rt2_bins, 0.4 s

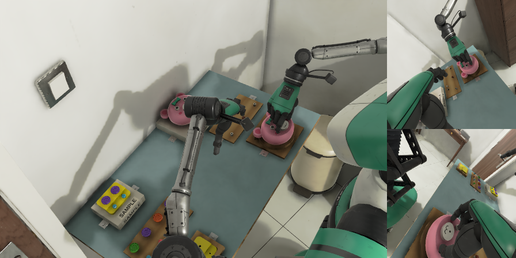R 389 -276 76, 0 4 -100, 2 100 4, 37, tips 15 10 124, 15 81 125, 7 44 73, -10 40 62, -21 39 56. L 455 -51 224, 0 0 -100, -11 99 0, 96, tips 15 28 114, 21 -121 114, 4 -123 115, -13 -122 111, -28 -117 92. Base. Camera 107 513 1044, 41 -49 -77, -82 -57 -7

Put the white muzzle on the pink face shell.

0 128 133 141 128 128 128 159 128 130 128 128 128 128 128 128 128 128 128 130 128 128 130 128 128 128 128 128 128 1 128 128 128 128 128 128 128 128 128 128 128 128 128 128 128 128 128 128
